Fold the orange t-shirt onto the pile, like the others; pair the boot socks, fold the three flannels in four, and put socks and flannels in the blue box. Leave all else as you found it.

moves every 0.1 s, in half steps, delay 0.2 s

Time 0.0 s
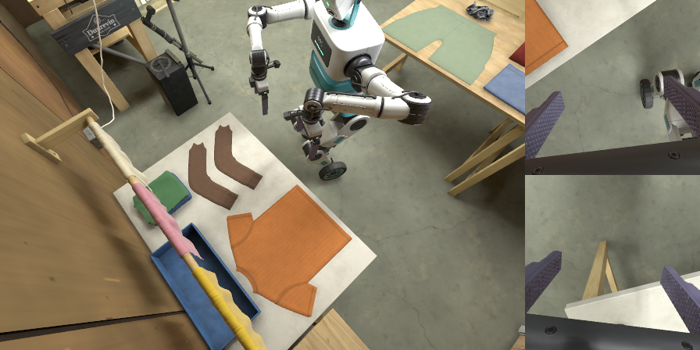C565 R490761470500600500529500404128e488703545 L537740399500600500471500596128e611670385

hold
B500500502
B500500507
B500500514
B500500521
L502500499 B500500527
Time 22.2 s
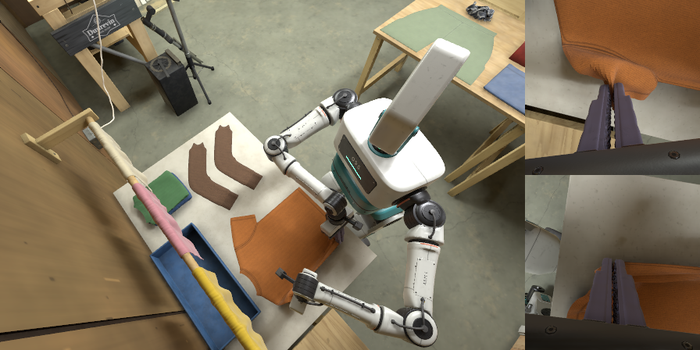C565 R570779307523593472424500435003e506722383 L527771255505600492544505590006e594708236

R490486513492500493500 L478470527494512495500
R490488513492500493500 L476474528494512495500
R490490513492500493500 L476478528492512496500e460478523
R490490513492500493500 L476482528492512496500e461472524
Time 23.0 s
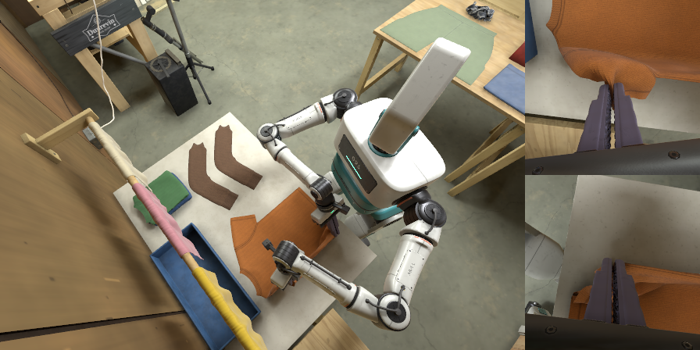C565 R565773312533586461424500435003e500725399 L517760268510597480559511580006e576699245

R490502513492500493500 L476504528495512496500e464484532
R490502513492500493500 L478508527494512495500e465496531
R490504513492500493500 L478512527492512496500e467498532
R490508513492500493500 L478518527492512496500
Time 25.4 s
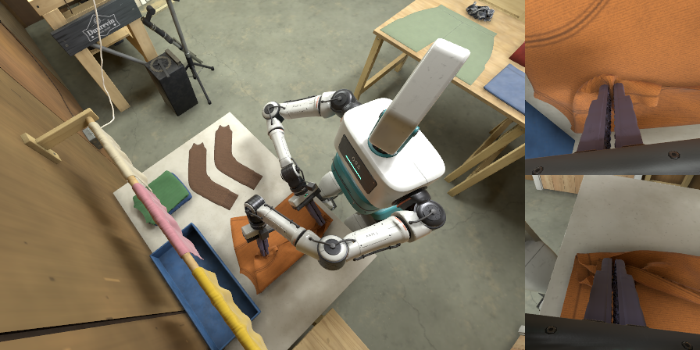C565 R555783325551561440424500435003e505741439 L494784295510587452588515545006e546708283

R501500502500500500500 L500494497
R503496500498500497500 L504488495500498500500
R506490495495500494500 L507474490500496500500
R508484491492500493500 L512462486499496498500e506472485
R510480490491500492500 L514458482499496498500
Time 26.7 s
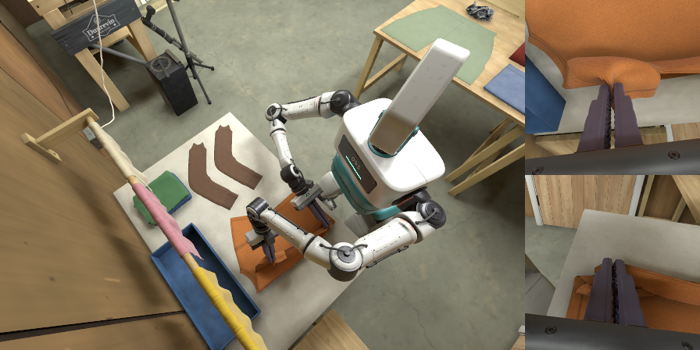C565 R559776321558545432424500435003e509746441 L501767286515587452585513552006e550694275

R512490486491500492500 L522478473489492488500e498484511
R514492485491500492500 L524480472489492488500e499492506
R514494485490500493500 L526482471490492487500e500486507
R514494485490500493500 L526484468490490487500e502484509
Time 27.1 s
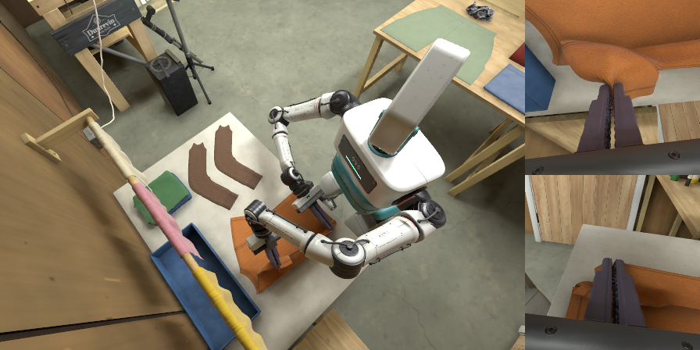C565 R562774318561536429424501435003e511751440 L505761280525582448582511556005e551688277

R514494485491500492500 L526484468489490488500e501492504
R512496486491500492500 L526488471490492490500e502496499
R510498487492500493500 L522492473491494492500
R508498491495500496500 L517494480494496492500
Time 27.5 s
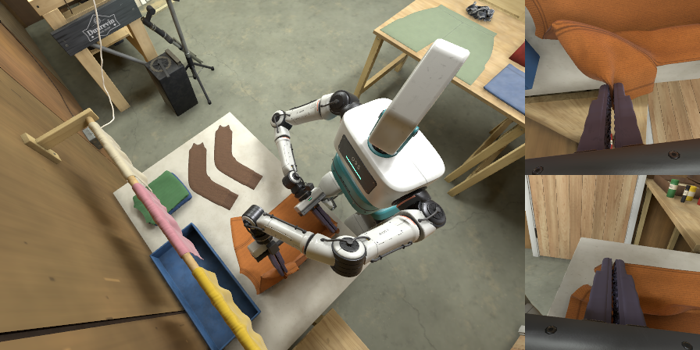C565 R565772314563526427424500435003e515755438 L512758273537574444579507561005e551685278

R505498494498500497500 L509496488496498495500
L504498495
L502500499
hold
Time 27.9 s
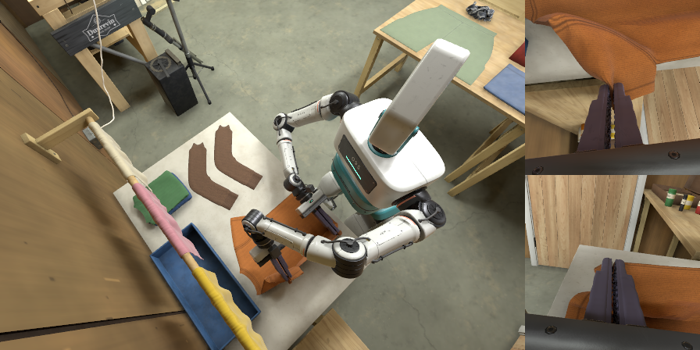C565 R567772312564521426424500435003e517759437 L515756269541571443577506563005e551685277

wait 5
R502502499502500503500 L505502496502498503500
R504504495508500507500 L508504491505494506500
R509506488514500512500 L516506481508490511500
R512508486520500517500 L520510473515488516500
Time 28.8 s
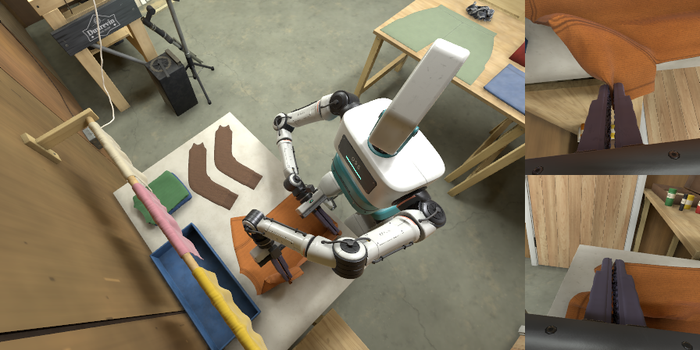C565 R567772312564522426424500435003e517758437 L516757269541571443577507564005e552685276

R512508486523500520500 L523512470517488520500
R510510487524500522500e457446445 L524516472516486521500
R512510489524500519500 L521518474514486519500
R509512488524500519500 L521518474516486518500
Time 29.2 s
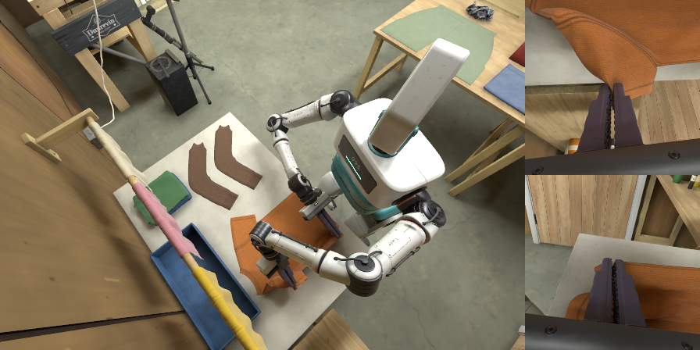C565 R569773310561536429424500435003e508750429 L519758265538579452572508569005e560683264

R509512488524500519500 L521520474516486518500
R509512488523500520500 L522522476516486518500
R507512490523500520500 L522524476513484518500
R507512490523502520500 L520526477513484518500e557510460
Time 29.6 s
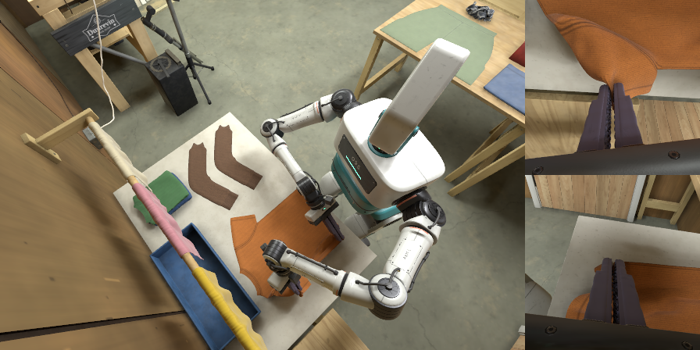C565 R571776307554557438424500435003e503741415 L524762259529589465562510578005e572683252

R507512490523502520500 L520530477515484516500e560512463
R508512491523500520500 L521534474515484516500e559516466
R508514491524500519500 L519538476512484516500e561522467
R507514490523500518500 L517538480512486516500
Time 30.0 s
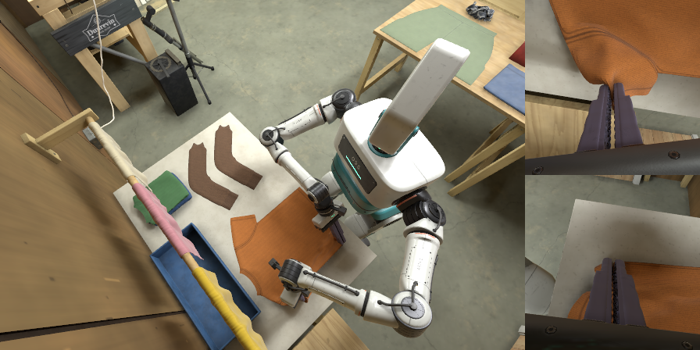C565 R573779305541576451424499435003e503734400 L529769253519596479550509586006e585685243

R505514494522500519500 L515538484514486515500
R504514495522500519500 L512536486514486515500
R502512496519500516500 L509534488510488513500
R500512497515500514500 L507532490507490510500
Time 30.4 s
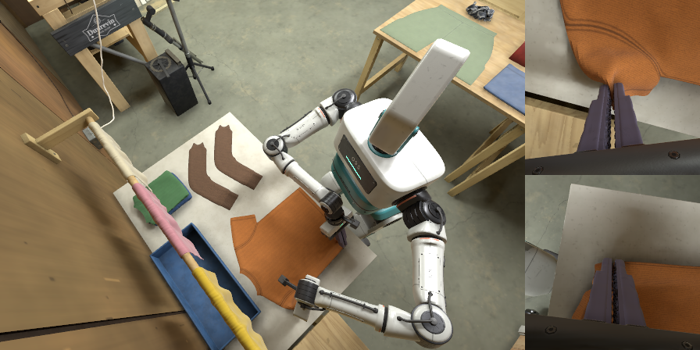C565 R574782303529589465424500435003e507727384 L533777249509599491539505592006e597691236

R502512499514500512500 L505528494506492505500
R502512499513500510500 L504524495506494505500
R500508500508500507500 L503516498
R500504500504500505510 L502510499501498502506
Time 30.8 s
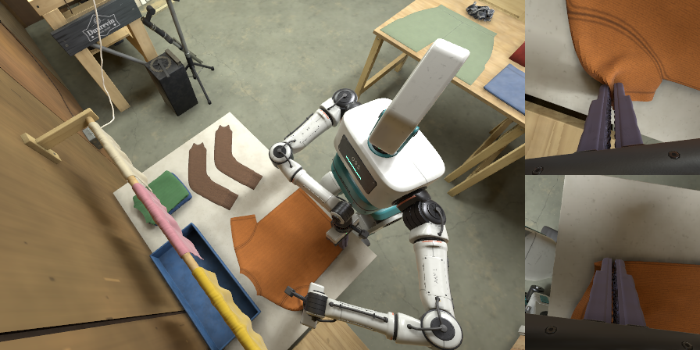C565 R574784302520595476424500435003e512722374 L535783247502600497532502595006e604695234

R502502503501500502508
R506502505502500499520 L500502500501500502518
R506500505 L500500500
R506500505500500500521 L500500500500500500511
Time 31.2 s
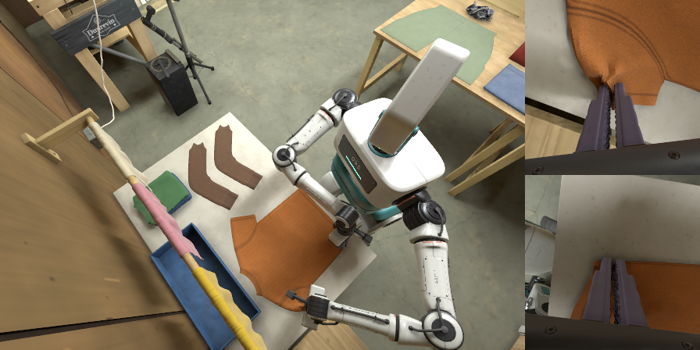C565 R575786302515597481424499435013e514721371 L535787246500600500529500596012e606697234

R508500507
R508500507500500500512 L500500500500500500511
R506500505
R506502505
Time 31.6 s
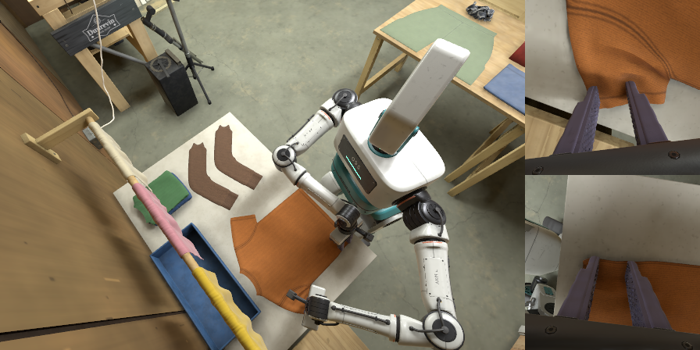C565 R576786303516597481424500435034e514721371 L535787246500600500529500596035e606697234

hold
hold
hold
hold
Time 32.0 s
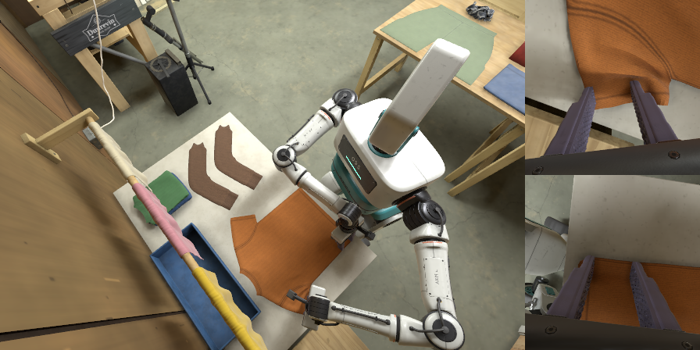C565 R578786304516597481424500435046e514721371 L535786246500600500530500596046e606697233

hold
R500496500 L500496500
R500490500 L500490500
R500480500 L500482500
R502474499 L500476500
R502476499 L500476500
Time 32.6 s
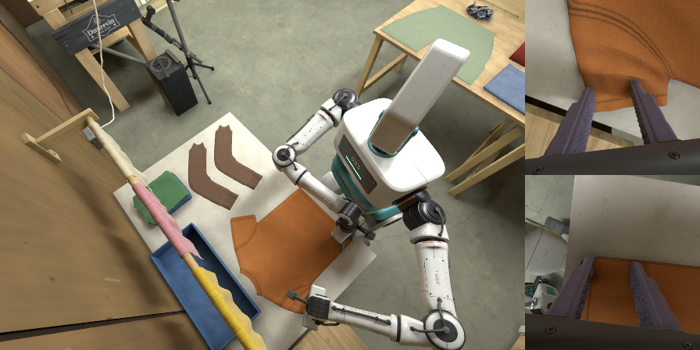C565 R577785305516597482424500435046e514720371 L535785246500600500530500596046e606697233

R500482500500502500500 L500480500500496500500e501486502
R500486500503514498500 L500484500499484498500
R500490500505528496497 L498488501499474498500
R500492500506534495500 L498492501500468500500
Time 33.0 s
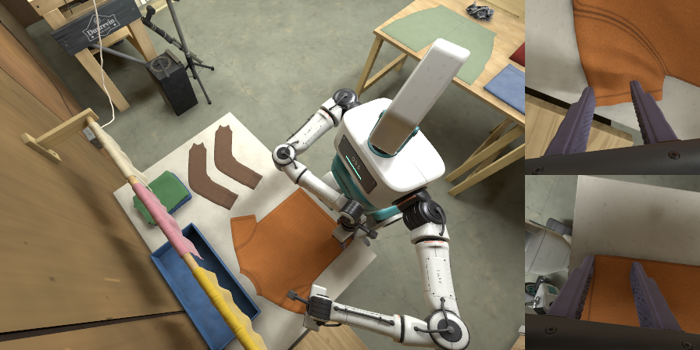C565 R578780304516597481423500437046e514718370 L535780246499600500527500596046e607695234

R500494503506532495500 L500492500500466500500
R498494501505532494500 L501490502500466500500
R498494501504534495500 L500490503500468500497
R498494501505534496500 L500492503500468500500
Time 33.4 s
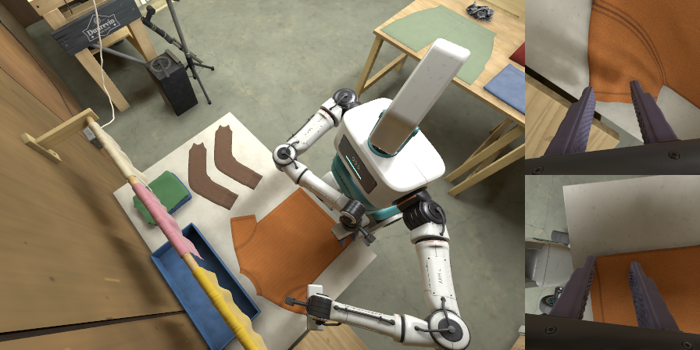C565 R578778305515597482410506457043e514718370 L535778246500600500503500600046e607694234

R500494503506532495500 L500494503500468500500
R500496503506532495500 L500496503500468500500
R497498502506532495497 L501496504500468500500e497490502
R497498502505532494500 L501494504500468500500
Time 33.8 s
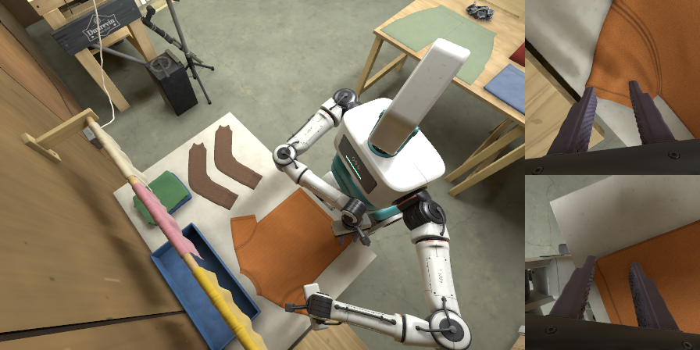C565 R577777305514597483402511482043e515718369 L535776247500600500478500598043e607693234

R498496504505534494500 L498494504500466500500
R498498504506534495500 L498498504500466500500
R498498504506532495500 L499498506500468500500
R500498503505528496500 L501498504500472500500
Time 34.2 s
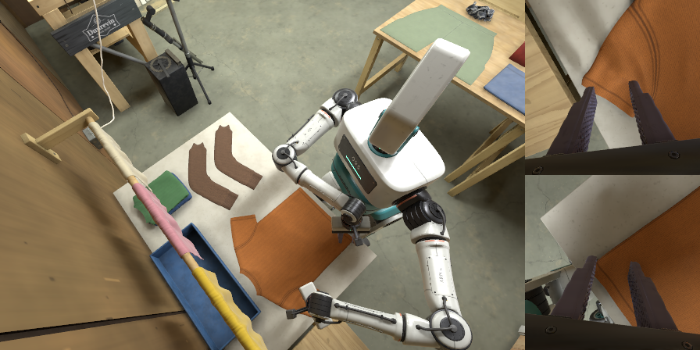C565 R577776306514598483401515508040e514718370 L535775248500600499454500589043e607692234

R498500501505524496500 L500498503500476500497
R498500501503518498500 L500500503500482500500
R498500501502510499500 L500500503500490500500
R498500501500504500500 L498500501500496500500
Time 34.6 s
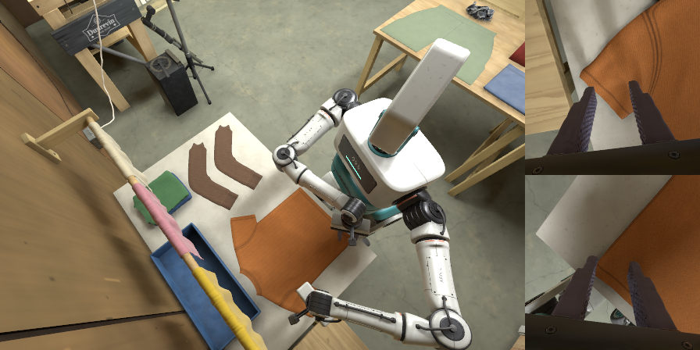C565 R576776306513598484406517528040e515719370 L535775248500600499437501578043e607692234

hold
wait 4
L498500501 B500500501
R498500501500502500500 L497500502 B500500504
R497500502 L494500505500502500500 B500500507
